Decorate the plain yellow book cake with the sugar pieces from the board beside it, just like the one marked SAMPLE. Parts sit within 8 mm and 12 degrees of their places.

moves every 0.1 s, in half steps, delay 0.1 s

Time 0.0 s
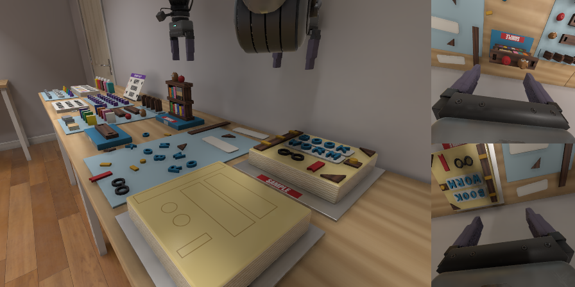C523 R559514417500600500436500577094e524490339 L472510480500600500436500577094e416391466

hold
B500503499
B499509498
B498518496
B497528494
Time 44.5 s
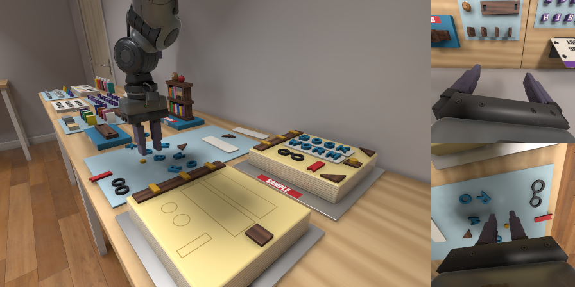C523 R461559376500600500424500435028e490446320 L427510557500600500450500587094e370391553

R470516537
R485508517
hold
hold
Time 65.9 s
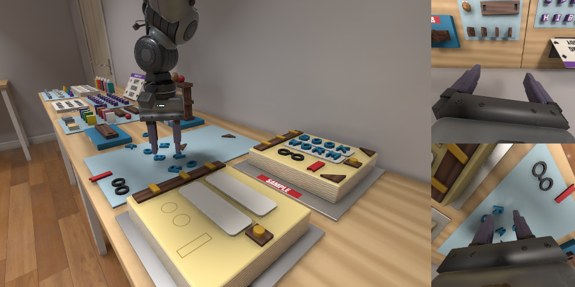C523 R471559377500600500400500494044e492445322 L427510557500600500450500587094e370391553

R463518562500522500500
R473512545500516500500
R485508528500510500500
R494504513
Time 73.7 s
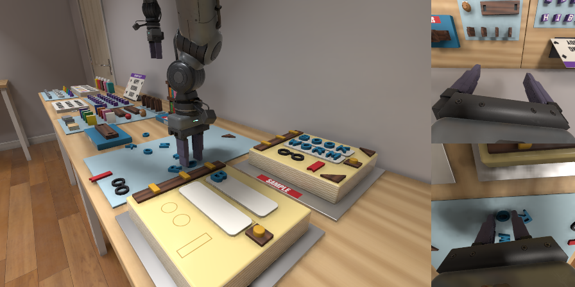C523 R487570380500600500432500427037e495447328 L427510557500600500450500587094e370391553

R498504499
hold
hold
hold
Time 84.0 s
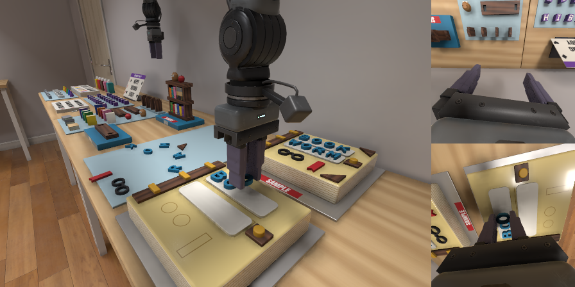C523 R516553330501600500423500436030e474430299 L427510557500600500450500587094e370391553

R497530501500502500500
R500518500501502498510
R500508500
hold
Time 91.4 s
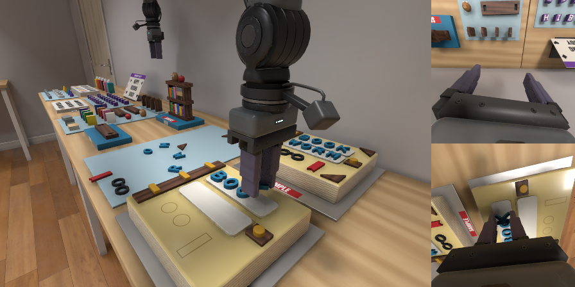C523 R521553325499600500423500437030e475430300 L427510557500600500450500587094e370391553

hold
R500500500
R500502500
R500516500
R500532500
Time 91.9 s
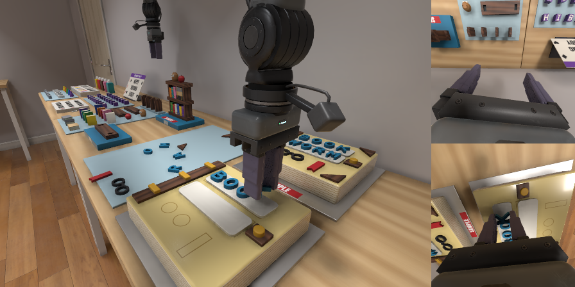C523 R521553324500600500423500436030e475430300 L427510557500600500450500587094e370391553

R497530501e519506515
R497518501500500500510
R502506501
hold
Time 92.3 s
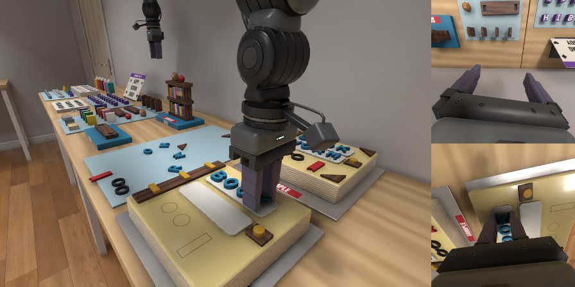C523 R521559324500600500423500436030e479432303 L427510557500600500450500587094e370391553

hold
R500498500
R500488500
R499476502
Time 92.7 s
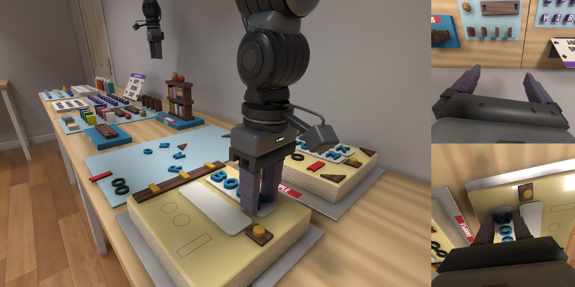C523 R521559324500600500423500436040e478431303 L427510557500600500450500587094e370391553

R493468510
R483468527500500500504
R467474553
R452480575
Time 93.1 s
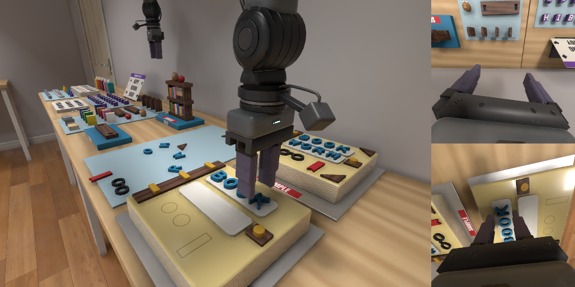C523 R518552328500600500423500436040e475429300 L427510557500600500450500587094e370391553

R446492585
R447500588
R445508587
R446512585
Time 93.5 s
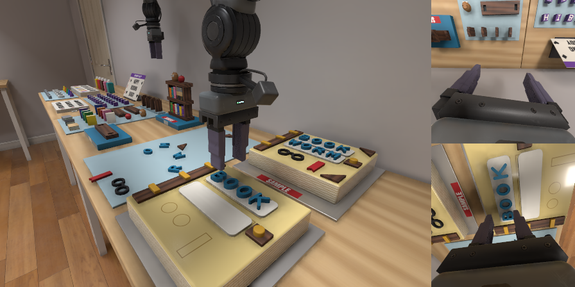C523 R507551347500600500423500436044e478430302 L427510557500600500450500587094e370391553

R446514585e540518538
R447516586e548516549
R448520584e550522558
R446522583e546532563
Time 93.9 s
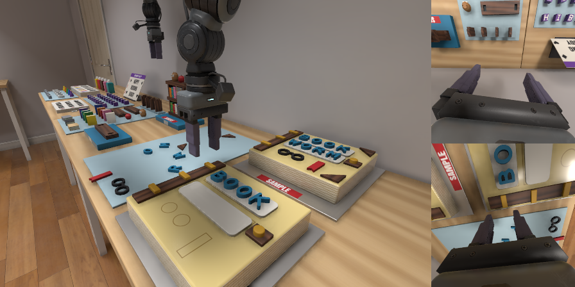C523 R496554364500600500423500436044e485433309 L427510557500600500450500587094e370392553

R445526582
R447526581
R452526575
R459524565
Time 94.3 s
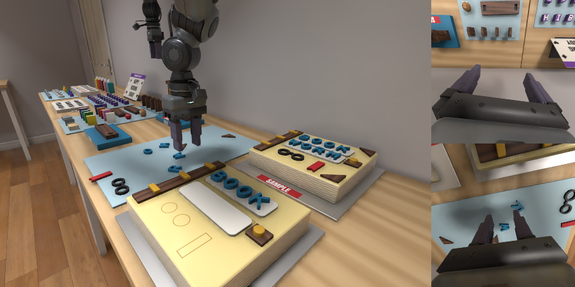C523 R484559382500600500423500436044e494442324 L427510557500600500450500587094e370391553

R472518547
R483510527e512512536
R492504512e508502521
Re501502507
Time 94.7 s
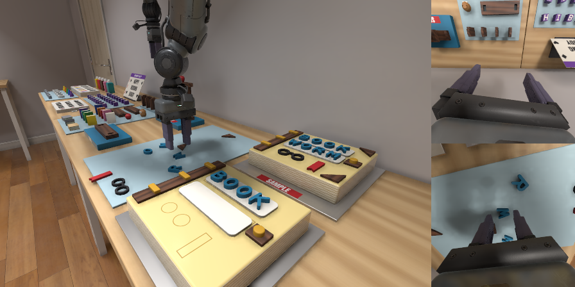C523 R477563392500600500423500436044e498448336 L427510557500600500450500587094e370391553

hold
hold
R500524500500498500500
R498546499
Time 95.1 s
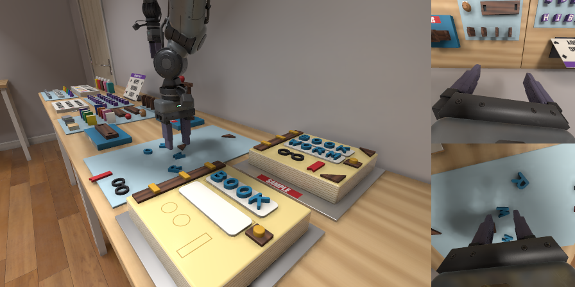C523 R477564393500600500423500436044e499449337 L427510557500600500450500587094e370391553

R498542499
R500524500500500500483
R501512498
R500504500
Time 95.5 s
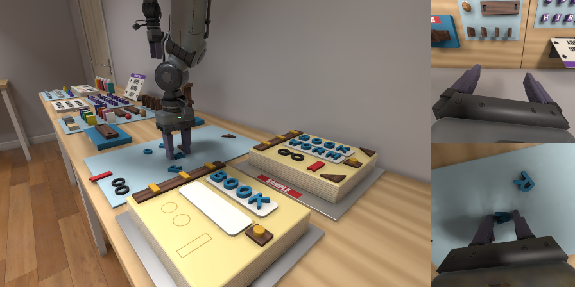C523 R477571393500600500423500436044e498452339 L427510557500600500450500587094e370391553

hold
hold
hold
R500498500
R500486500500500500496
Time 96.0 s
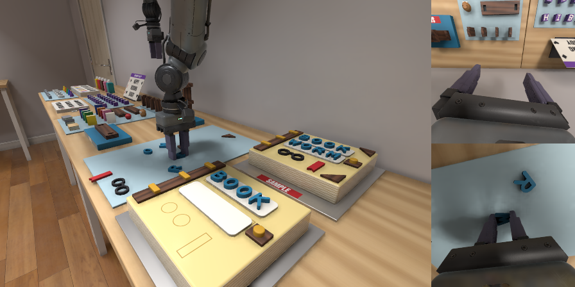C523 R477572393500600500423500436030e498453339 L427510557500600500450500587094e370391553

R501474498
R503466488
R508460473
R517458444
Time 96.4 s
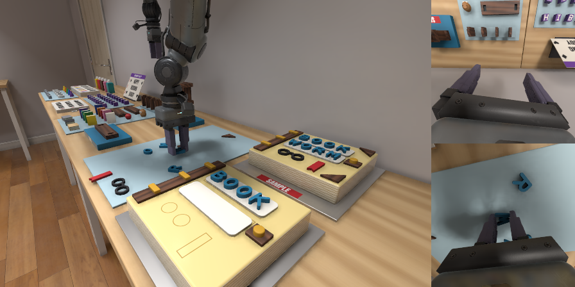C523 R477566391500600500423500436030e497448334 L427510557500600500450500587094e370392553

R524460419e469448413
R526464404e455448407
R528470401e442452405
R528476401
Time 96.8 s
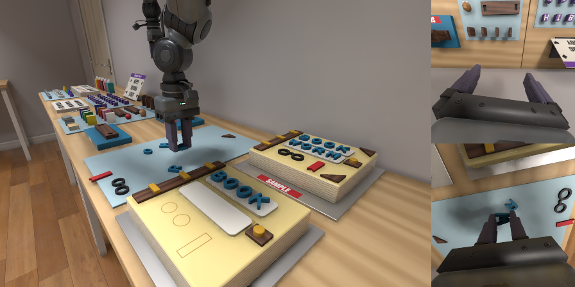C523 R483557373500600500423500436030e488437314 L427510557500600500450500587094e370392553

R528480401
R529484399
R528490401
R527496409
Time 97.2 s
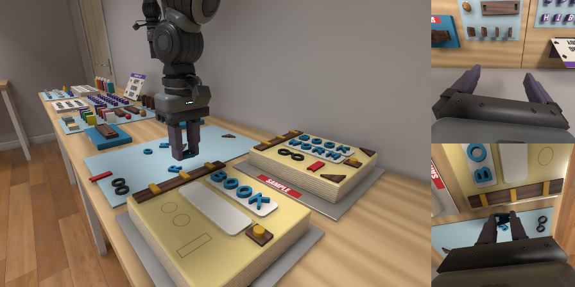C523 R488553354500600500423500436030e476431301 L427510557500600500450500587094e370392553

R523500420
R518502442
R510504465
R504502486
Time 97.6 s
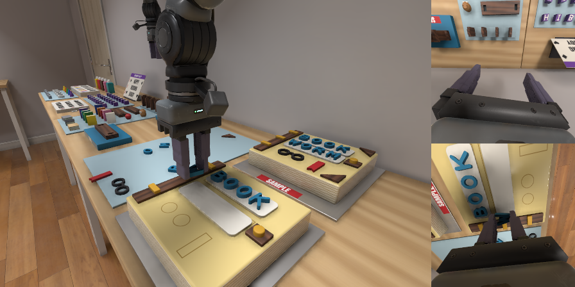C523 R493553336500600500423500436030e467427294 L427510557500600500450500587094e370392553

hold
R502500501
hold
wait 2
R500518500500502500500
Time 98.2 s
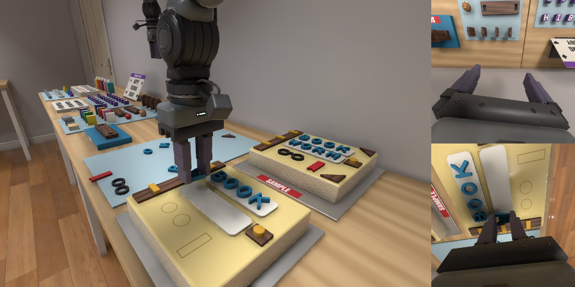C523 R494553334500600500423500436030e466427294 L427510557500600500450500587094e370392553

R500534500
R500530500
R500518500500500500510
hold
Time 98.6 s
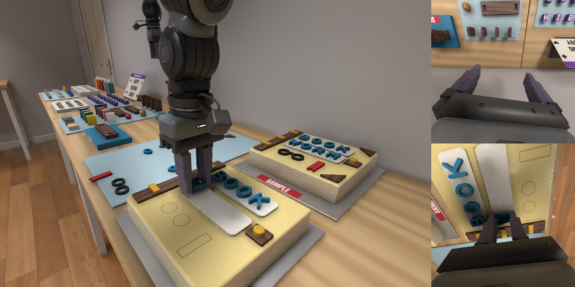C523 R494558334500600500423500436030e469429296 L427510557500600500450500587094e370392553

hold
hold
hold
hold
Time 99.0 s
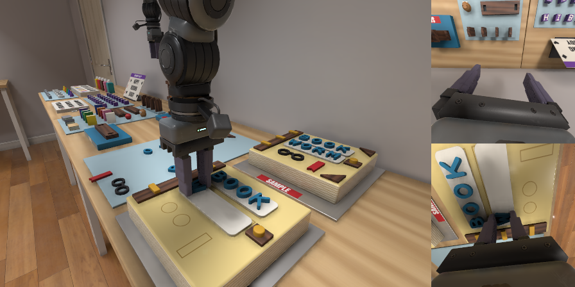C523 R494559335500600500423500436038e470429296 L427510557500600500450500587094e370391553

R500498500
R500488500
R499476502500502500500
R492470514500510500500
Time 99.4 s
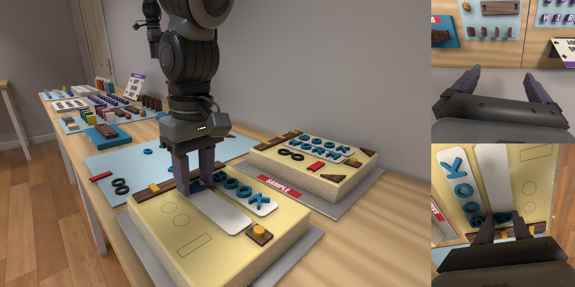C523 R494558335500600500423500436040e469429296 L427510557500600500450500587094e370392553

R481470533500518500504
R463482562500534500500
R448494584500548500500
R441504594500554500500
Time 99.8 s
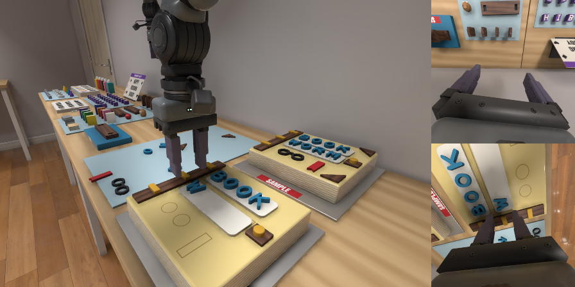C523 R488552344500600500412500453044e470429296 L427510557500600500450500587094e370392553

R441510596500556500500
R441514594500556500500
R441516594500556500500e569546576
R441520594500556500500e569552585
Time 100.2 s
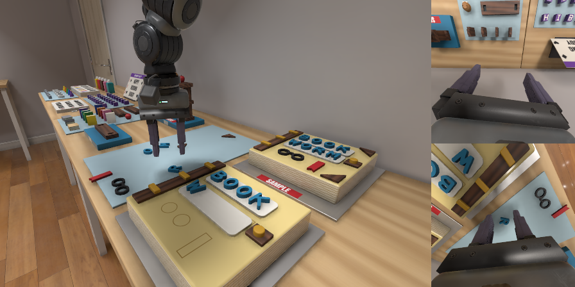C523 R476554363500600500401500488044e480435305 L427510557500600500450500587094e370391553

R444520593500554500500e560560596
R442522592501554503500e546566600
R444522593502554501500e537568607
R448522584500550500500e525566604
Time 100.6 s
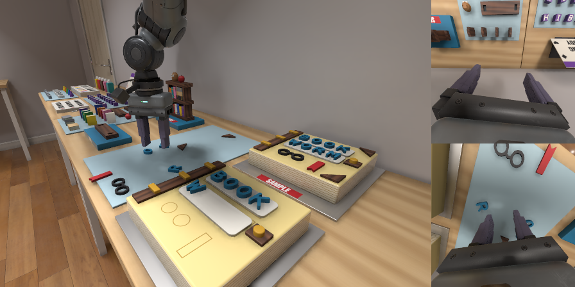C523 R463559383500600500404500529044e493448326 L427510557500600500450500587094e370391553

R455520574500544500500e511558591
R467514553500532500500
R480508530500520500500
R494504513500510500500
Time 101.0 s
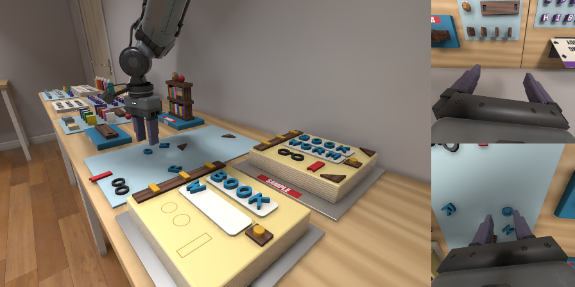C523 R453563400500600500420500559044e496462347 L427510557500600500450500587094e370391553

hold
hold
hold
R498524499
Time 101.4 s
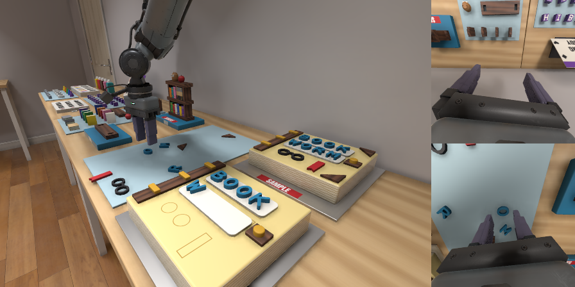C523 R452563401500600500421500562044e496462347 L427510557500600500450500587094e370391553

R498546499500502500500
R498542499
R503524499500500500483
R503510499
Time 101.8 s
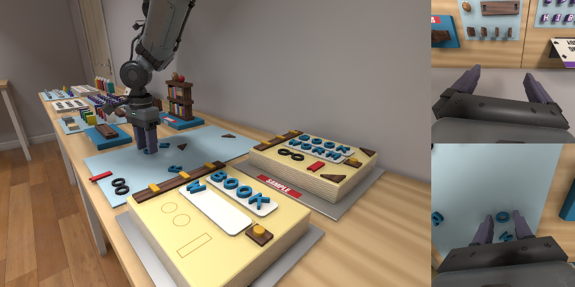C523 R452571401500600500422500562044e494466347 L427510557500600500450500587094e370391553

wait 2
R500500500
hold
R500498500500500500496
R500488500
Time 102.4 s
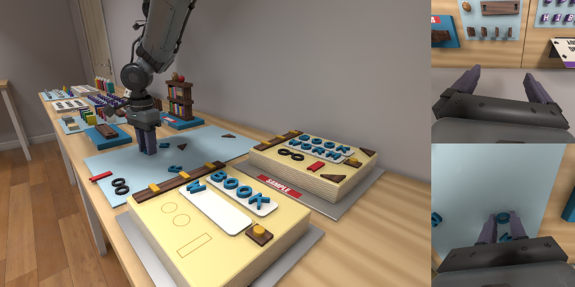C523 R452572401500600500422500562030e494466347 L427510557500600500450500587094e370391553

R501476498
R509466484500492500500e512472483
R522460466500482500500
R543460436500466500500
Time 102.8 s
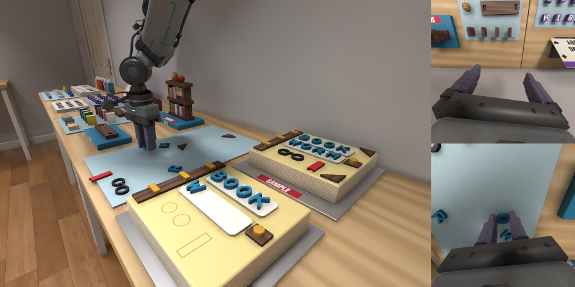C523 R454566399500600500419500558030e496460343 L427510557500600500450500587094e370392553

R556462411499454502500
R562466399499448502500
R564474399500444500500
R565480398501444498500
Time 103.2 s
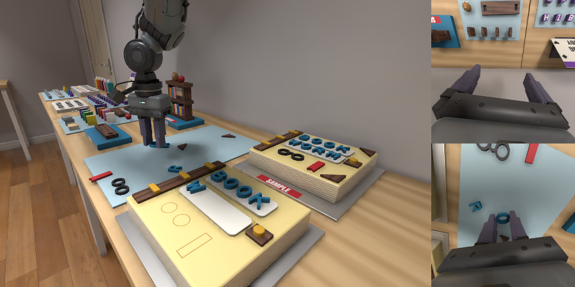C523 R465558382499600500405500532030e492448324 L427510557500600500450500587094e370392553

R565480396501444498500
R566484394500444500500
R565488396500444500500
R567490397500442500500
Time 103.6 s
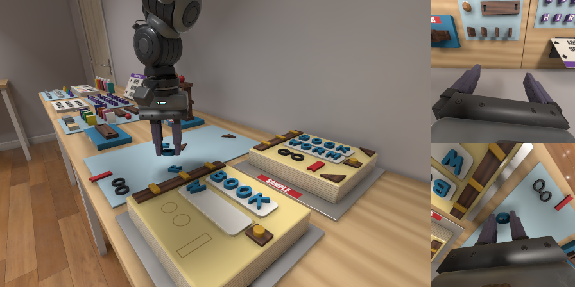C523 R481554356500600500401500485030e474431300 L427510557500600500450500587094e370392553

R565492398498444499500
R559498404498448499500
R551502418500454500500
R537502442500468500500
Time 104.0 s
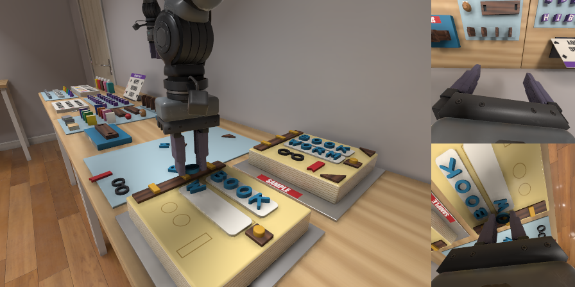C523 R493553337500600500413500451030e467427294 L427510557500600500450500587094e370392553

R525502465499480497500
R511504485
R502502496500498500500
hold
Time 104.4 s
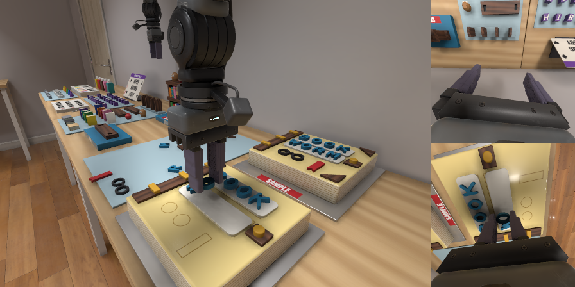C523 R500553328501600500423500437030e466426293 L427510557500600500450500587094e370391553

hold
R499518502500498500500
R499532502
R497530501
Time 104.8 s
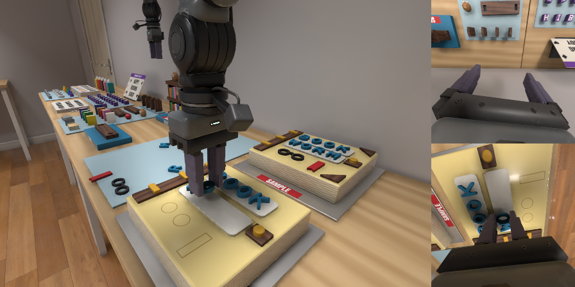C523 R499556328500600500423500436030e467427294 L427510557500600500450500587094e370391553

R500518500500500500510
R500508500
hold
hold
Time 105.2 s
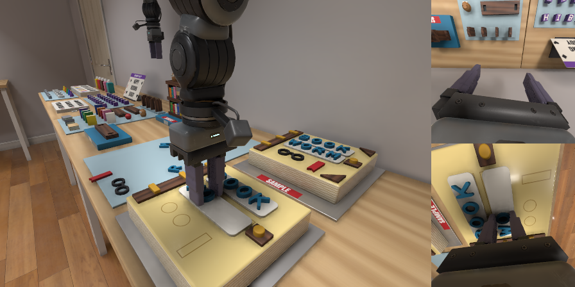C523 R499559328500600500423500436030e469429296 L427510557500600500450500587094e370391553

hold
hold
R500498500
R500488500
R499476502500498500500
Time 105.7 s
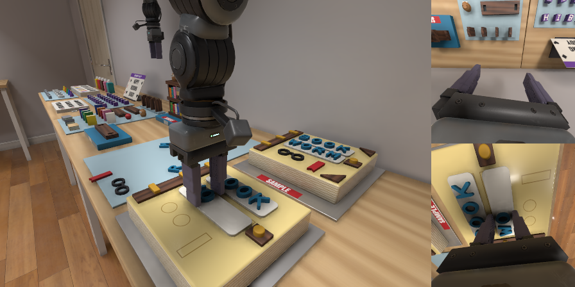C523 R499559328500600500423500436040e469429296 L427510557500600500450500587094e370391553

R497468507500488500500
R492468518500474500504
R485476533500456500500
R480484544500442500500
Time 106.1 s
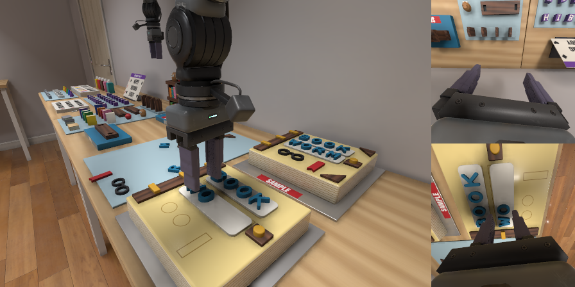C523 R498552331500600500433500425040e466426294 L427510557500600500450500587094e370391553

R477492549500434500500
R477496551500432500500
R477500549500432500500
R476502548499434502500
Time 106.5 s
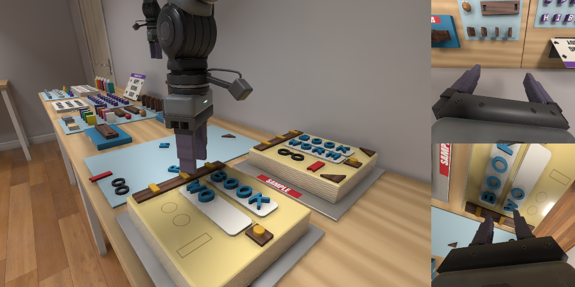C523 R493550342500600500478500403044e468427295 L427510557500600500450500587094e370391553

R476504548500434500500
R477506549502434501500
R477508549500434500500e537512526
R477510549500432500500
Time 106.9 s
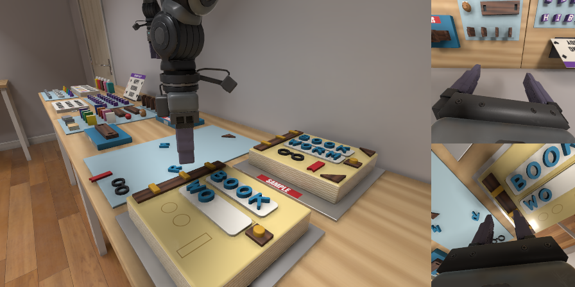C523 R487552354500600500534500406044e475431300 L427510557500600500450500587094e370391553

R479512550500430500500
R474516547500432500500
R476520548500434500500
R476526548500434500500
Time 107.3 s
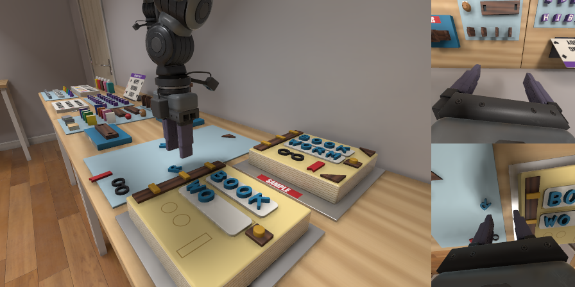C523 R481555364500600500577500436044e483436308 L427510557500600500450500587094e370391553

R481530546502440501500
R482532538502448501500
R487526527500462500500
R492520516500478500500
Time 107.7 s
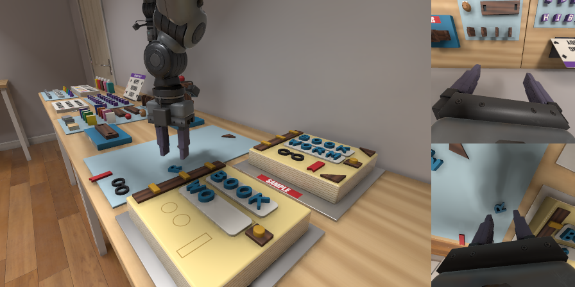C523 R478561372500600500595500468044e488440315 L427510557500600500450500587094e370391553

R497510507500490500500
hold
hold
R500524500e509508515
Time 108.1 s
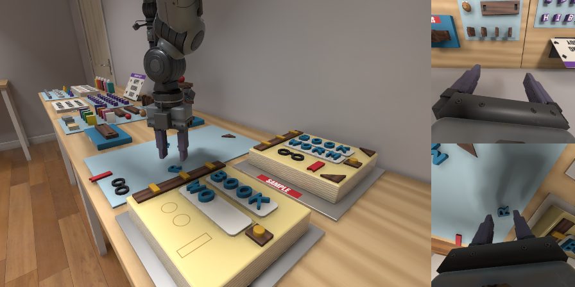C523 R477563374500600500597500475044e490443319 L427510557500600500450500587094e370391553

R500546500
R500540500
R499524497500500500483
R501512498
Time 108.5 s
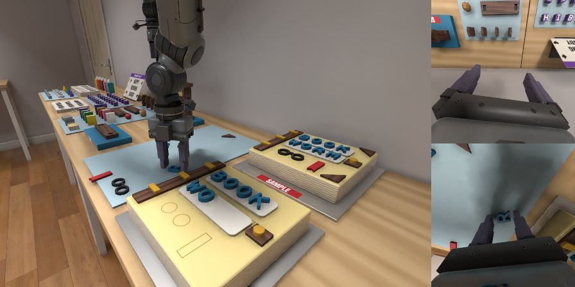C523 R477571374500600500597500475044e492446322 L427510557500600500450500587094e370391553

hold
hold
hold
hold
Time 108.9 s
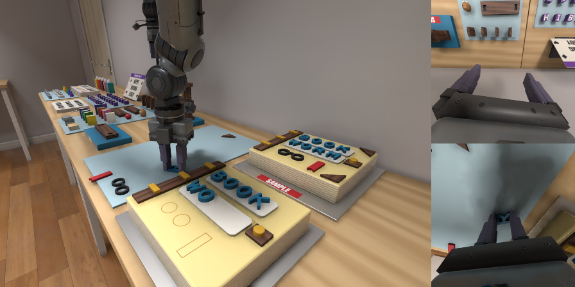C523 R477572374500600500597500475030e492447323 L427510557500600500450500587094e370391553

R499498502
R500488500500500500496
R501474498500502500500
R503458493500508500500
R510448483500520500500
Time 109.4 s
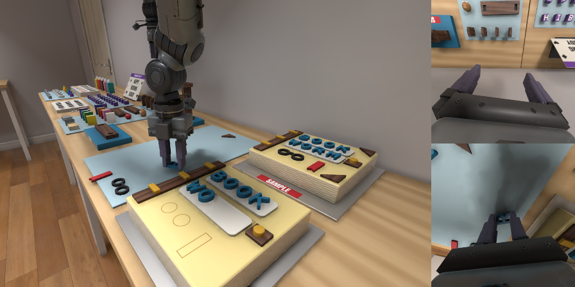C523 R477566373500600500596500472030e491444320 L427510557500600500450500587094e370392553

R519446464500540500500
R525448450499560502500
R529460443499568502500
R530472444500568500500
